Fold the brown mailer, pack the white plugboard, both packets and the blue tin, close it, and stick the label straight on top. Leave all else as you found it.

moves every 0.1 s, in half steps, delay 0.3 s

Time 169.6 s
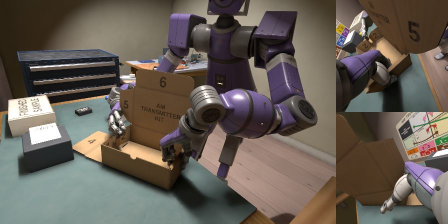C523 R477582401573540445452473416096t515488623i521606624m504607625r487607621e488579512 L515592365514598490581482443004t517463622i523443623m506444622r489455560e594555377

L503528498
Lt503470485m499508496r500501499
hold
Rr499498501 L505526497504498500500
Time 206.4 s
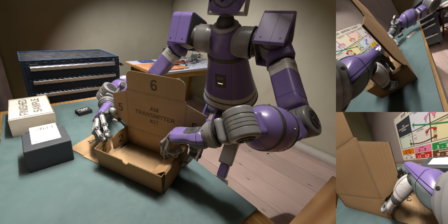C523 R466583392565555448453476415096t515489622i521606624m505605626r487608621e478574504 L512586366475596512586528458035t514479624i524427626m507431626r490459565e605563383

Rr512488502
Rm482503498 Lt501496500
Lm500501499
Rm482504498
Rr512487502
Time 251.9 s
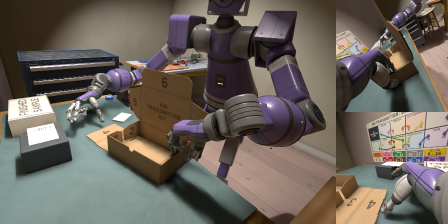C523 R429588423533568435432470433093t515493624i523599626m506603625r490540566e476566528 L517580364482598513577522440027t515474624i524432625m507432625r490460566e602557377

R513514501493518497500i501501499m500497500 L507516496
R523510492493514497500t500504500i500499500m500497500r500500499 Lm500502501
R530506488493512497500t500501500i500499500m500499500 Lm500503500
R530504488493512497500 Lm500504500
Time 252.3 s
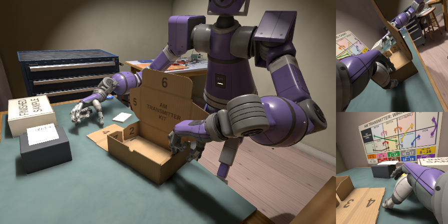C523 R430592425525565428423469445077t515501625i523592625m506593625r490540566e482569531 L517580364482597513577522440028t515474624i524432626m507429627r490460566e602557377

R523502492494508499500 L499514503m500505500
R512502497i500501500r500500501 L493512507m499506499
L477494517498500494500
R501502502 L464472525498500489500m500504500
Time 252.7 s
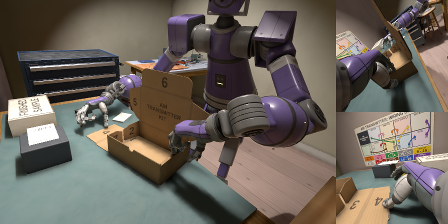C523 R436592422521561423418468452074t515502625i523591625m506592625r490540566e488573532 L517580364482597513577522440028t515474624i524433626m507429626r490460566e602557377

L439468539496502483500m500501500
L422488550495502474500m500499500
L427522549495500474500m500498500
L448550533495500482500
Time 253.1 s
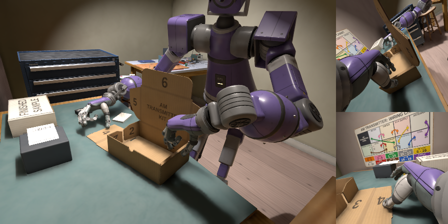C523 R436592423521561423418467452075t515502625i523592625m506592625r490540566e489573532 L512577367486598512578518440025t515474624i524433626m506435626r490460566e599556377

L473574517497500492500e475512516
L487590509e493522519
L497586502500500500500
L499564503
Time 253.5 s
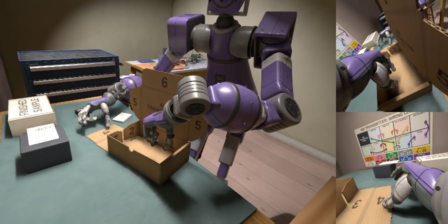C523 R436592423521561423418467452075t515502625i523592625m506592625r490540566e489573532 L499585376502600509579504439026t515474624i524433626m506433626r490460566e582554378

L500536500
L503524501m500499500
Lt499499501
Lm500499500
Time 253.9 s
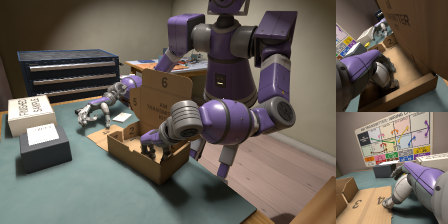C523 R437592423521561423418467452075t515502625i523592625m506592625r490540566e489572532 L498596376502600509579504439026t516475624i524433626m506433625r490460566e582557381

hold
Lt498499501
hold
R496502498
